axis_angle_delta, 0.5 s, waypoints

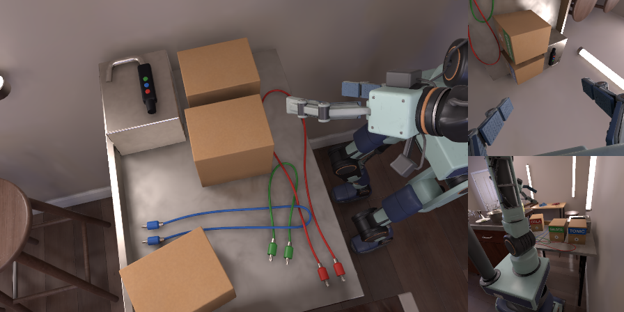R 430 67 1287, 51 -66 -56, 85 29 43, 130. Base. Camera 638 401 1853, -7 -42 -90, -97 25 -4

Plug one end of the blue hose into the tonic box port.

position: 10.8 -3.3 -2.2; rotation: 0.81 -0.32 -0.49 30.2; gripper: 4.9
base: 0.0 0.0 0.0
